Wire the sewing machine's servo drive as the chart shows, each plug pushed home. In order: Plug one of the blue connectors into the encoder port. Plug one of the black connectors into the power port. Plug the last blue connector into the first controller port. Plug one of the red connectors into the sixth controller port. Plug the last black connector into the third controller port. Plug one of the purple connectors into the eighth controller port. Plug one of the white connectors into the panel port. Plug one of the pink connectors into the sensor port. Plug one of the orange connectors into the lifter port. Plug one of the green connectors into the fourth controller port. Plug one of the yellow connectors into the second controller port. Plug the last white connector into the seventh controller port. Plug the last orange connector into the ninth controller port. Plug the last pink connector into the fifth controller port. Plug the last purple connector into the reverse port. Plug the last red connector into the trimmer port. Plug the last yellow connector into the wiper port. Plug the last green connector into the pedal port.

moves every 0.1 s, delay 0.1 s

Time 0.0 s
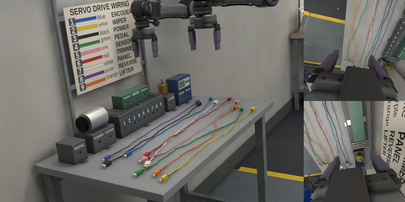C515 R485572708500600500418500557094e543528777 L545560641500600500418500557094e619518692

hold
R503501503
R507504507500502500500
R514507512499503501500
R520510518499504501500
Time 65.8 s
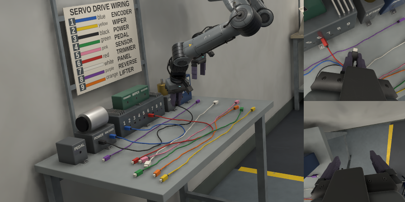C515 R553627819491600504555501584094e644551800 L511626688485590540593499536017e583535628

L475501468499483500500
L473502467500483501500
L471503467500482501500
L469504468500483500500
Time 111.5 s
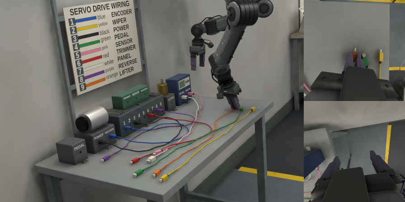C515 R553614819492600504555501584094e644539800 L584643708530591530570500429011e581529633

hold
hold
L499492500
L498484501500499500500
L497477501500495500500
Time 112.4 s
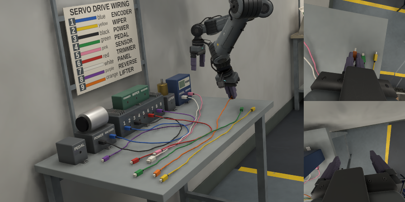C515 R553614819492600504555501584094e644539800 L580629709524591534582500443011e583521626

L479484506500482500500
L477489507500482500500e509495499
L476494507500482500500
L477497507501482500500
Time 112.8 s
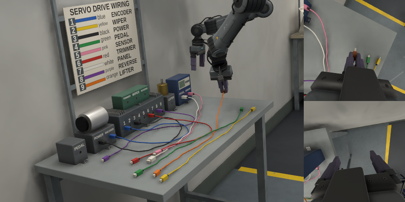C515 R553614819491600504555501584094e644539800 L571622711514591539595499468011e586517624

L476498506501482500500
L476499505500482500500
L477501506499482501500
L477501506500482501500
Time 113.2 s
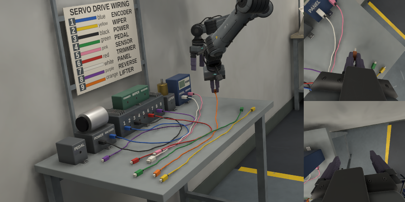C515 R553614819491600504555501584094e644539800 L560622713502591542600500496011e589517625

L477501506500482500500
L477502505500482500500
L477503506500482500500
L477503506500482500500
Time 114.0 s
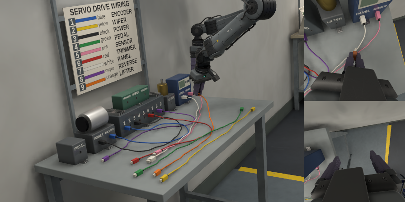C515 R553614819492600504555501584094e644539800 L539624717479590537587500550011e598525637

L476508509499482500500
L476510510499482500500
L477512511500483500500
L478512512500485500500
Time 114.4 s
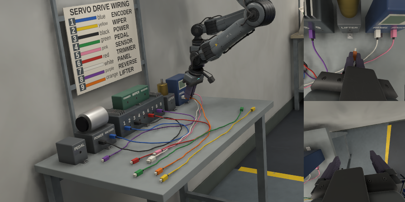C515 R553614819492600504555501584094e644539800 L528629721470591529570500572011e601532648

L482511511500488500500
L487510508500492500500
L490508506500496501500
L492505504
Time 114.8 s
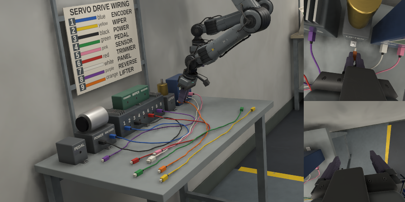C515 R553614819491600504555501584094e644539800 L520633725466591524557500582011e599539659

L496503502
L499501501
hold
hold
hold
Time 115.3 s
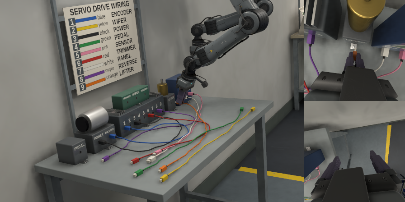C515 R553614819492600504555501584094e644539800 L519635725465590524557500582011e598540661

L496500501499500499500
L493500501
L492500502
L493501503
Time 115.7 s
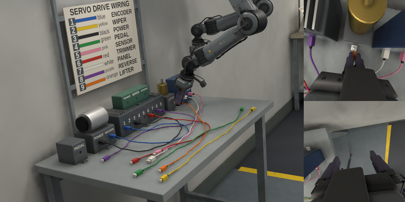C515 R553614819491600504555501584094e644539800 L517635726466591524557500582011e596541661

L493500504
L493499505
L494499504
L495499505
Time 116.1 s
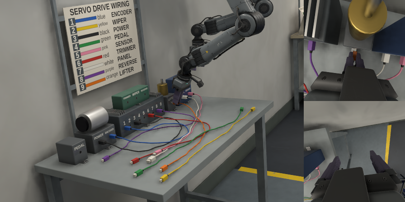C515 R553614819492600504555501584094e644539800 L514635727466591523557500582011e594543663

L494498505
L494498505
hold
hold
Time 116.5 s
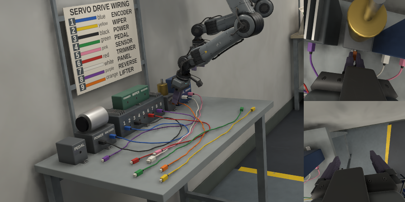C515 R554614818492600504555501584094e644539800 L513635728467592523557500582011e593543664

L493499506502500502500
L491500508503500503500
L490499509503500504500
L488499510503500504500
L488499510
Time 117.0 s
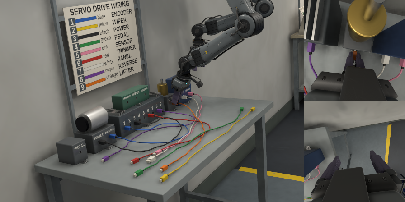C515 R554614818492600504555501584094e644539800 L513635728465591524557501582011e593543664

L492499507
L496499503501500500500
L501499499500500499500
L502499499500500499500
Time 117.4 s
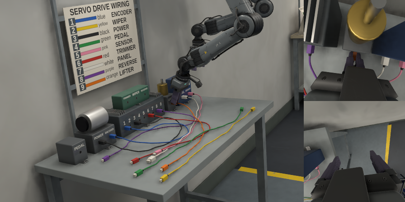C515 R553614819492600504555501584094e644539800 L512635728466591524557500582011e593544664

L502499499
hold
hold
L502499499499500500510
L502499499499500500506
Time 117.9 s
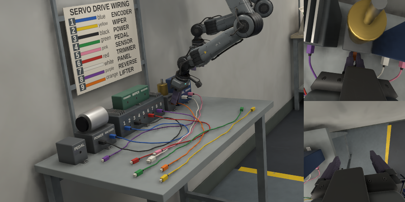C515 R553614819491600504555501584094e644539800 L512635728466591524557500582011e593544664

hold
hold
L503497498
L505492496
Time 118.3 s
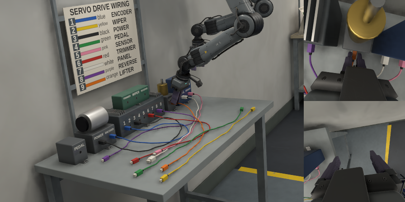C515 R553614819492600504555501584094e644539800 L513635728466591523557500582017e593543664

L511485491500502500500
L518478487500506500500
L526478485500510500503
L533484484501514500500
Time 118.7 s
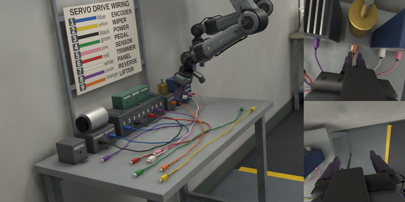C515 R553614819492600504555501584094e644539800 L518628725467591525560500580017e598539658

L537491484501517500504
L536495485500518500500
L534497487500518500500
L532499487501518500500
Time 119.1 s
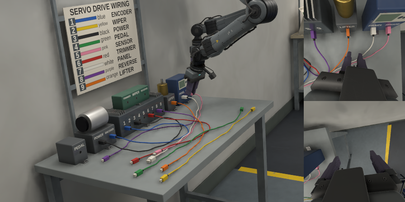C515 R553614819492600504555501584094e644539800 L534623719474591532578500563021e602528644

L531500487501518500500
L531501488500517500500
L531501488500517500504
L531500488500518500500
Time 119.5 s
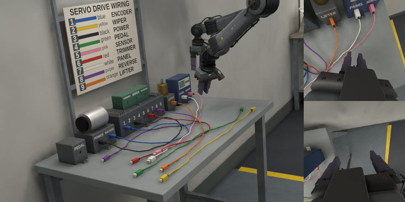C515 R553614819492600504555501584094e644539800 L548623714484591538592500539021e600520633

L530500487500518500500
L531501487500518500500e494487487
L532502487500518500500e495488489
L533504486500517499500
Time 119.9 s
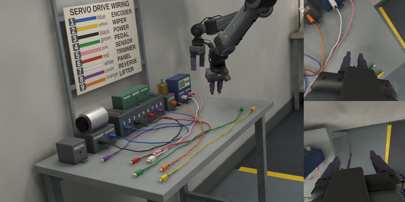C515 R553614819491600504555501584094e644539800 L563623709494591541599501512025e597514626

L533508485500517499500
L534512485500517500500
L532515486500516500500
L526518488500513500500
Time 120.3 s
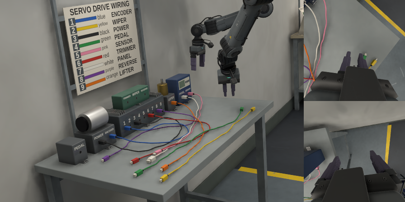C515 R553614819492600504555501584094e644539800 L578626703506591541599500485025e595510623

L518517492501509500500
L513514495500506500500
L508510496
L504506498
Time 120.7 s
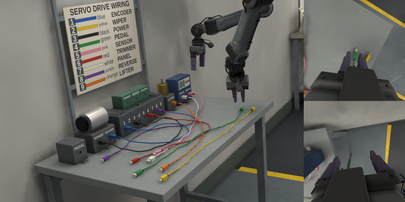C515 R553614819492600504555501584094e644539800 L587634700512591540595500470025e594513624

L502503499
hold
hold
hold
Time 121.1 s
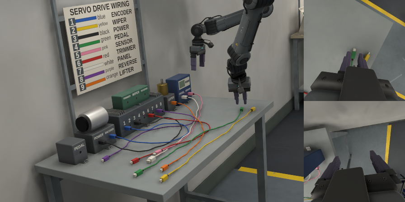C515 R553614819492600504555501584094e644539800 L589635699512591540595500470025e595513625

L499506499500501499500
L499511499
L499514500500501500500
L500514500
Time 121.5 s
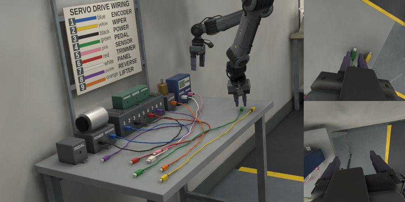C515 R553614819491600504555501584094e644539800 L588639699513591540595500469025e594515626

L500511500500501500500
L500508500
hold
hold
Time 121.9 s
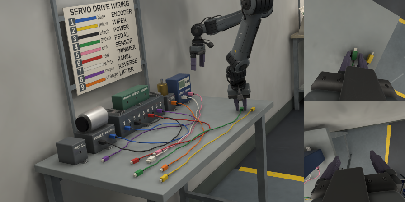C515 R553614819491600504555501584094e644539800 L588643699514591540595500468025e594519628

L500500500500500500475
hold
hold
hold
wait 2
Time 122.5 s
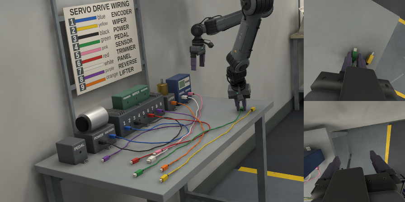C515 R553614819492600504555501584094e644539800 L588643699514591540595500468014e594519628

hold
hold
L499493500
L498484501
L496474502
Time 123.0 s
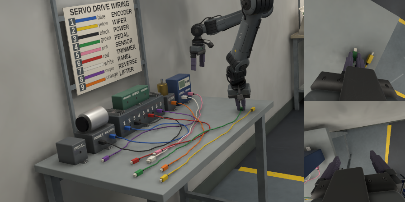C515 R553614819492600504555501584094e644539800 L588642699514591540595500468013e594518628

L493466504500499500500
L481466508500495500500
L467471512500490500500e497490493
L459482514501485500500e499499499
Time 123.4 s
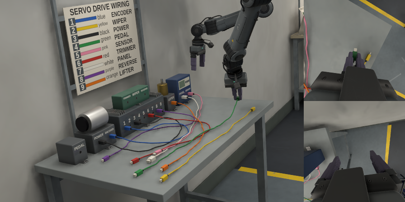C515 R553614819492600504555501584094e644539800 L584629701512591540596500471013e592511622

L458493514501483500500
L458498514500483500500
L460499513500482500500
L463500510500482501500
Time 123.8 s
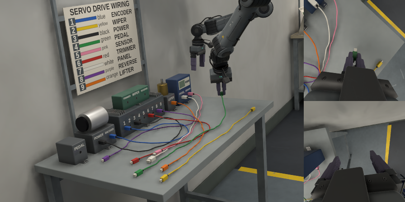C515 R553614819491600504555501584094e644539800 L565624706502591542600500495013e591513623

L464500507500483501500
L464500503500483500500
L464501499500483500500
L465501494500482500500
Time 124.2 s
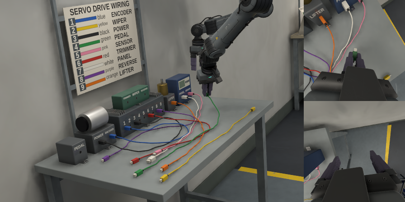C515 R553614819491600504555501584094e644539800 L548624708491591541597500522013e592518627

L466501490500482500500
L466501486500483500500
L467501483500483500500
L468501480499482501500
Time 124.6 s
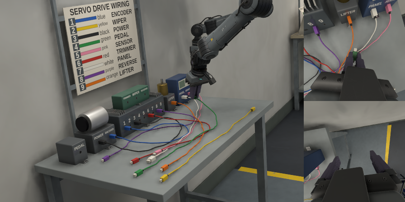C515 R553614819491600504555501584094e644539800 L533624703480591537588499548013e592521629

L469502476499482501500
L469503472500483500500
L468502468500483500500
L467503464500484500500
